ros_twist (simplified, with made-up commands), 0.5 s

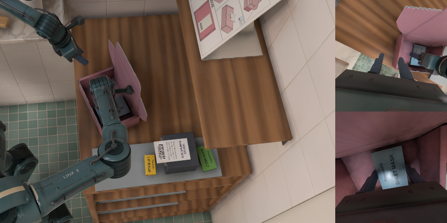R 504 0 778, 16 -3 -99, -18 -98 0, 74. L 501 179 897, 38 -20 -90, -19 -97 14, 40. Base. Camera 176 -526 2156, 32 27 -91, 80 -59 11

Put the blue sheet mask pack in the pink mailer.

right_twist: {linear: {x: 0.000, y: 0.001, z: -0.001}, angular: {x: 0.00, y: 0.00, z: 0.00}}
right_gripper: {position: 0.088}
left_twist: {linear: {x: 0.000, y: 0.000, z: 0.000}, angular: {x: 0.00, y: 0.00, z: 0.00}}
left_gripper: {position: 0.040}
cmd_vel: {linear: {x: 0.000, y: 0.000}, angular: {z: 0.000}}
